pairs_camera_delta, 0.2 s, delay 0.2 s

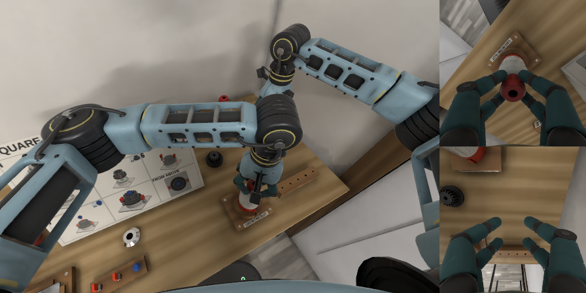R 157 -92 579, 1 61 79, 88 -37 28, 31, tips 18 -24 131, 19 24 131, -19 23 131, -19 -23 131. L 86 98 455, 0 61 80, -95 -25 19, 15, tips 19 16 131, 19 -16 131, -19 -16 131, -19 18 131. Base. Head -6 53. Camera 1328, 0 -60 -80

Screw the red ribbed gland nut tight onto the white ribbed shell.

R: position x=+0 y=+0 z=+0 thumb thumb_x=+0 thumb_y=+0 thumb_z=+0 index index_x=+0 index_y=+0 index_z=+0 middle middle_x=+0 middle_y=+0 middle_z=+0 ring ring_x=+0 ring_y=+0 ring_z=+0 | L: position x=+0 y=+0 z=+0 rotation rx=-0.1 ry=+19.7 rz=+25.6 grip=-15 thumb thumb_x=+0 thumb_y=-17 thumb_z=-8 index index_x=+0 index_y=+25 index_z=-12 middle middle_x=+0 middle_y=+24 middle_z=-12 ring ring_x=+0 ring_y=-23 ring_z=-11 | base forward=+0 left=+0 turn_left=+0.0
